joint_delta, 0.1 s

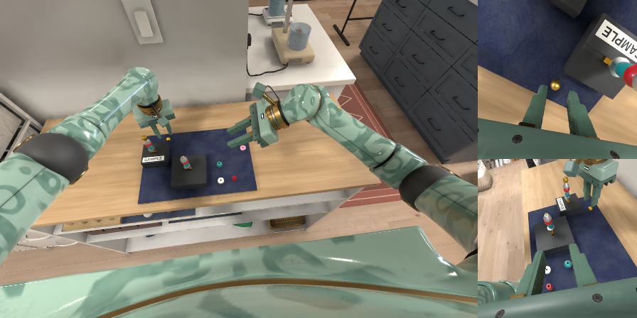R joints 35 32 -44 101 -117 71 -68, 437 -36 179, 8 82 -57, 100 -8 2, 34. L joints 61 11 -57 38 80 -97 68, 580 195 56, -1 1 -100, -29 96 1, 28. Torso joints 449. Base. Camera 101 -9 621, 51 -7 -86, -13 -99 0

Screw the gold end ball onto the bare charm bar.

L501474496440481544461500 B500500500
